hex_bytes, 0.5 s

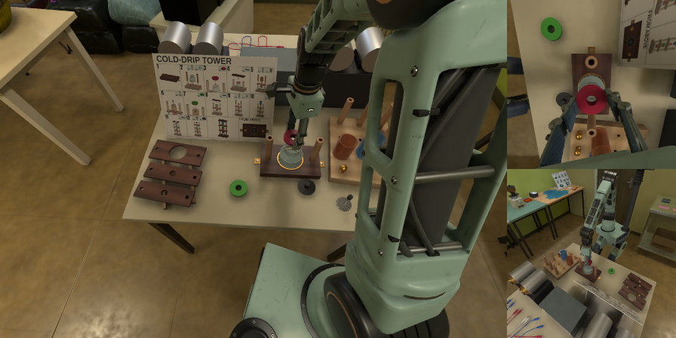R 124 539 441, 0 100 0, -21 0 98, 58. Base. Camera 696, 0 86 51, 100 0 0

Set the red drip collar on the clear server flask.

7CC7EE8C4802814813A60800800800
